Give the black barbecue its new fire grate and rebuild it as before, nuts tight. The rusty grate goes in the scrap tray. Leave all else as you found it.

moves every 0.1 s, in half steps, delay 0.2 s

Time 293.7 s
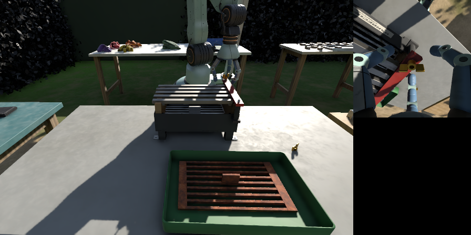C530 R555566452499600500600501507072t500456647i538522646m462522646e524457518

hold
R500498500
R500492500
R500486500
R500482498
R500480498
R500480500
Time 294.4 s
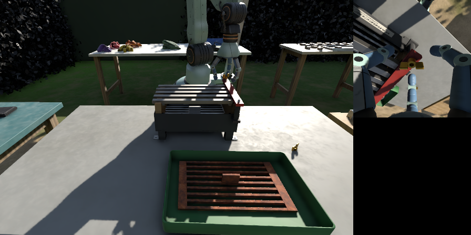C530 R555564451499600500600501507072t500456646i538522646m462522646e523457519

R502480502
R506482503
R512484503
R518488506
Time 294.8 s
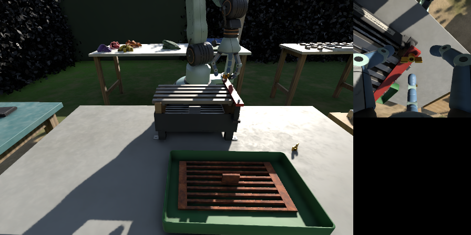C530 R556560452499600500600501507072t500456646i538522646m462522646e522457521

R519492508
R521496510
R519498508
R514498505
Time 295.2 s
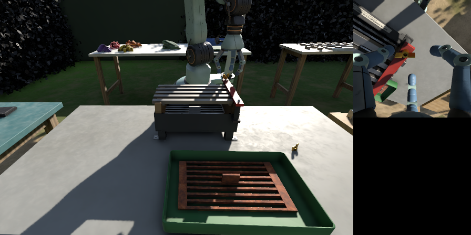C530 R559557453499600500600501507072t500456646i538522646m462522646e520458521

R508500503
hold
hold
hold
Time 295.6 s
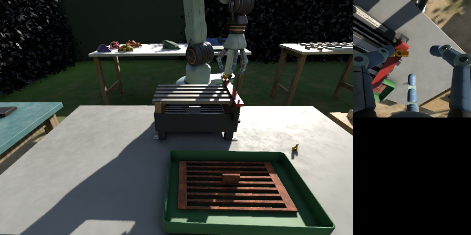C530 R562557454499600500600501507072t500456646i538522646m462522646e519458520

R502504502
R504510504
R505516507
R507518509
R511514509
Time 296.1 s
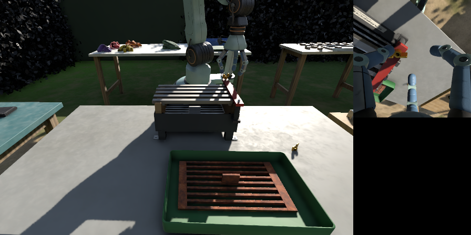C530 R562558454499600500600501507072t500456646i538522646m462522646e519458520

R515510509
R522504506
R526502498
R527500488
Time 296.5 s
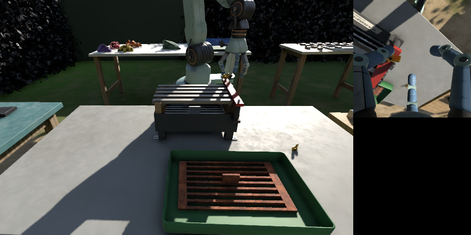C530 R566561457499600500600501507072t500456646i538522646m462522646e518458517

R524500480
R515500473
R505500468t500502500m500500501
R493500467t500503500
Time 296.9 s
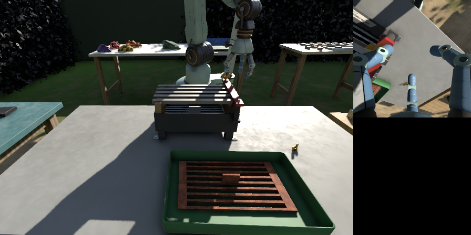C530 R571561454499600500600501507074t500454647i538522646m462522646e520457512

R483500470
R472502481
R466502495t500497500
R467500509
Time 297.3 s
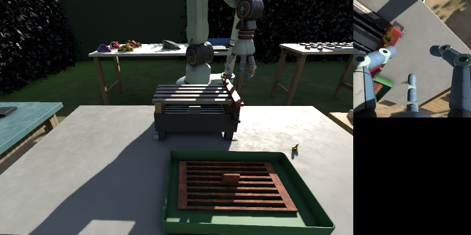C530 R569561448499600500600501507070t500459646i538522646m461522647e524457510

R472500519t500495501
R483500527t500495501
R493502531t500495501
R505500533
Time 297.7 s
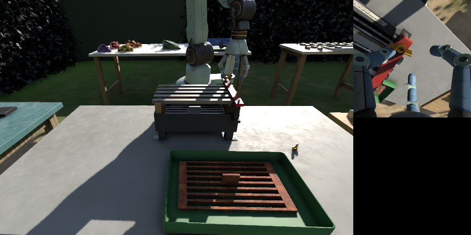C530 R562562450499600500600501507071t500458646i538522646m461522647e523457514

R517500528
R527500517
R531500507t500502499
R533500495t500504499
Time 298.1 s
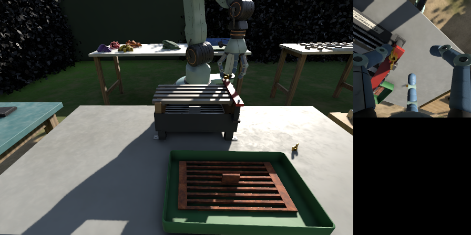C530 R564562456499600500600501508075t500452647i538522646m461522647e519458518

R530500483t500506499
R519500472t500507499
R509500467t500507499
R495502465t500506500
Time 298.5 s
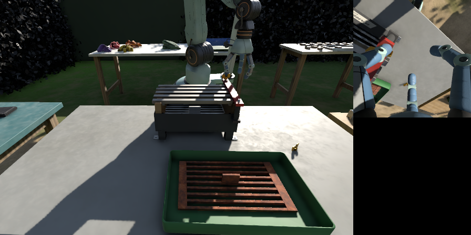C530 R570562455499600500600501507076t500451647i538522646m461522647e520457512

R483502470
R474500481
R469500491t500497500
R467500505t500495501
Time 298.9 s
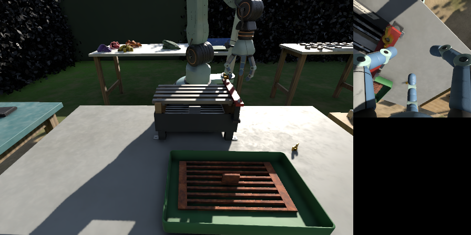C530 R570562448499600500600501507069t500461646i538522646m461522647e524457509

R470502517t500493501
R479500526t500492501
R491500531
R505500533t500495500
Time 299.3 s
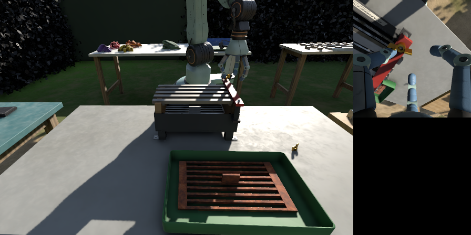C530 R563562449499600500600501507070t500459646i538522646m461522647e523457514

R515500530
R524500518
R531502509t500502500
R532502497t500504500
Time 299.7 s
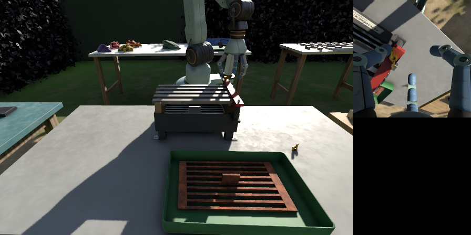C530 R564562455499600500600501508075t500452647i538522646m461522647e519458518

R530500485t500506500
R521500474t500507500
R511500467t500507499
R497502464t500505499
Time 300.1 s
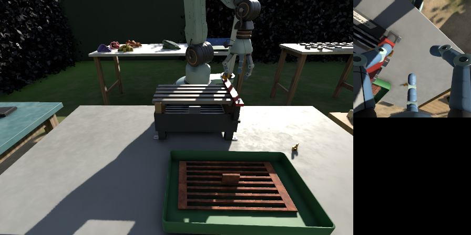C530 R570562455499600501600501507075t500451647i538522646m461522647e520457513

R485502468
R476500480
R469500491t500498501
R468500503t500496501
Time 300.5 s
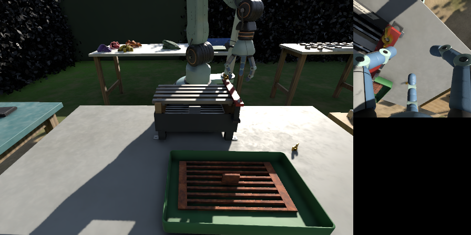C530 R569562448499600500600501507069t500461646i538522646m461522647e524457509

R471500513t500494501
R480500524t500493501
R489502533t500494501
R501500534t500495501
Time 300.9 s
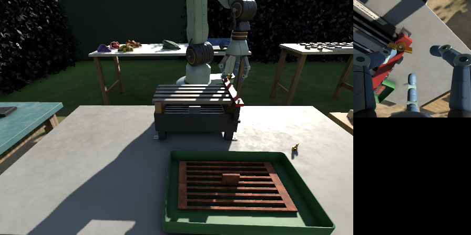C530 R563562449499600500600501507070t500459646i538522646m461522647e524457513

R513500529
R524500520
R531502511t500502500
R532502499
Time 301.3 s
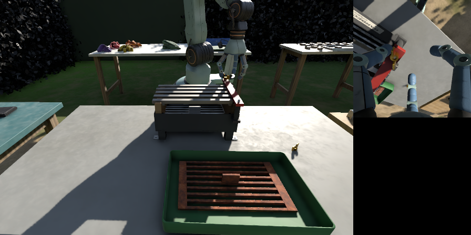C530 R564562456499600500600501507075t500452647i538522646m461522647e519457518

R529500487t500505499
R522500476t500506499
R513500469t500507499
R502500462
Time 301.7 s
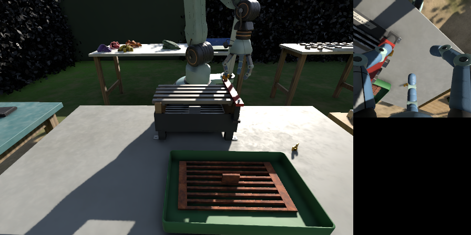C530 R570562455499600500600501507075t500452647i538522646m461522647e520457513

R487500467
R476500478
R469500489t500498500
R468502501t500497500
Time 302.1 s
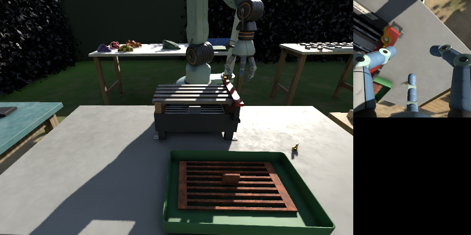C530 R569562448499600500600501507070t500460646i538522646m461522647e524457509

R471502511t500495501
R478500522t500494501
R485500531t500494501
R499500534t500495500
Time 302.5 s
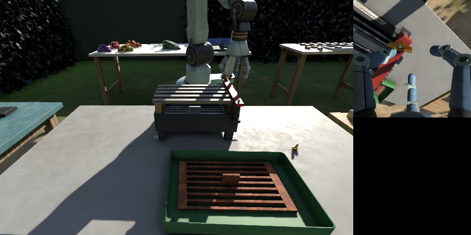C530 R563563449499600500600501507070t500459646i538522646m461522647e524457513

R511500531
R524500522t500499500
R529500515t500501500
R520500506t500503500
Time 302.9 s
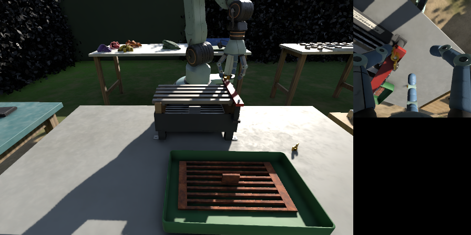C530 R563563455499600500600501507075t500453647i538522646m461522647e520457518

Rt500504500
Rt500505500
Rt500506500
Rt500506500
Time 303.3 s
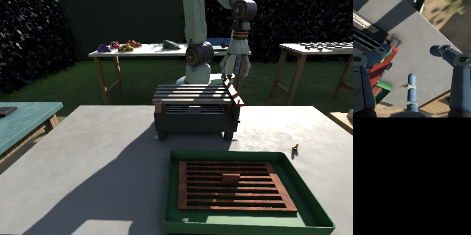C530 R567563457499600500600501507075t500452647i538522646m461522647e519458516

Rt500506499
Rt500506499
hold
R504500496500508500500
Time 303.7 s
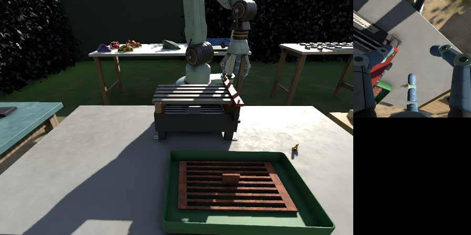C530 R567563457499600500600501507073t500455647i538522646m461522647e519458516

R511500489500526500500
R516500481500540500500
R517500473500546500500
R513500471500546500500
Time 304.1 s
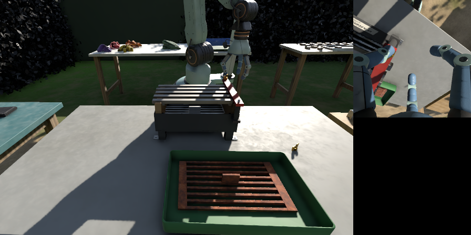C530 R568563455499600500600501494072t500456647i538522646m461522647e520457514

R507500469498546500500
R503500468498544500500
R501500466498538500500t500506499
R497500466498536500500t500508499
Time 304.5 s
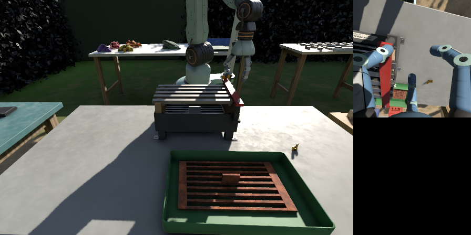C530 R570563450499600500591501460074t500454647i538522646m461522647e524457510

R493500465498532500500t500510499
R491500467498528500500t500511499
R489500469498524500500t500512499
R489500471498518500500t500514499
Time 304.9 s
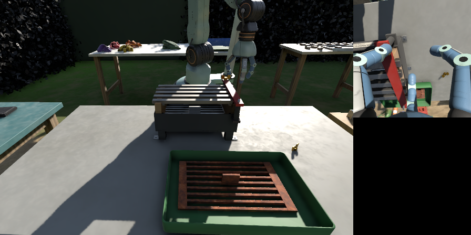C530 R569563445499600501576501435076t500451647i538522646m461522647e527457507

hold
R494500483t500516498
Rt500517498
Rt500517498
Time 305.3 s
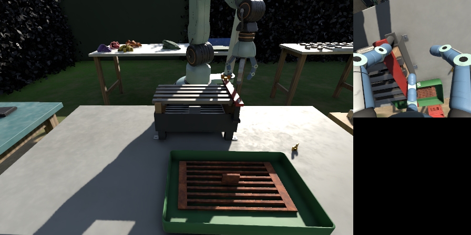C530 R568563442499600501566502425076t500451647i538522646m461522647e528457505

Rt500518497
Rt500518497
Rt500518497
Rt500519497
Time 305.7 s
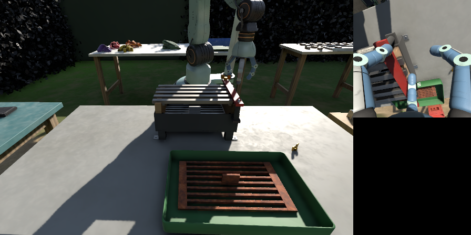C530 R568563443499600501566502424075t500453647i538522646m461522647e528457505

Rt500511498i497498496m503498496
R497500492t500503499i490494486m511494486
R496498500t500501499i490494487
R495496510t500501500i491494491m509495490
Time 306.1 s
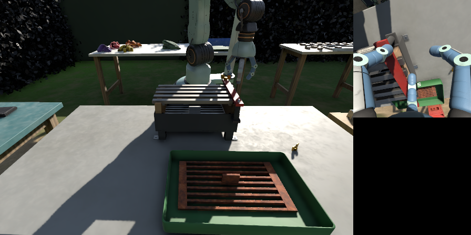C530 R568563443499600501566502425071t500453647i536521644m464521645e528457506

R495490516i500499500m499500500
R497476514t500505500i499499502m501500502
R502464504500496500500t500513497i493496495m507496496
R514470483500490500500t500501500i500500498m500500498
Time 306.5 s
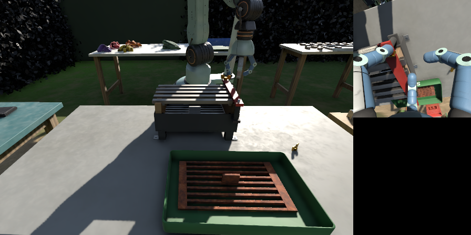C530 R567561445499600500568501426057t500454647i527515634m472516634e526457509

R523488464500484500500t500504494i497499498m501499498
R535514445500478500500t500508490i498499501m502499500
R547534430500470500500t500515488m504498500
R554548417500466500500i500500501m501499500
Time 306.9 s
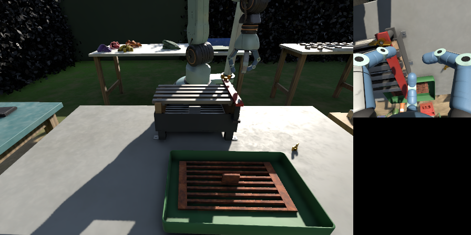C530 R571556440499600500574501432048t500461643i524514632m475514633e526457507

R559554411500464500500t500500498i496498498m504498498
R559558409498462500500t500494500i499500500m501499500
R561560407498460498500t500502499
R561558405498460498500m500500501
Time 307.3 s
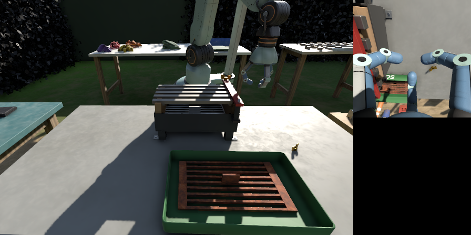C530 R583567422498600501589502454036t500472634i521512632m479512632e539460487

R559558407498462500500
R559560409498462500500
R556562413498464498500
R549568422498468498500
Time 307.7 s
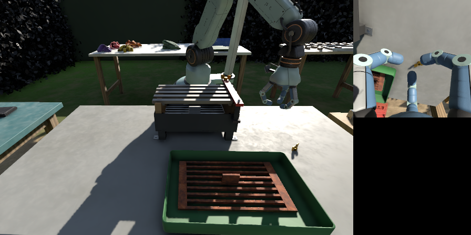C530 R594578404498600501598502478033t500475633i521512632m479512632e553472466

R545572432498472498500
R535570447498478500500
R523566464496486500500
R512550481496492498500
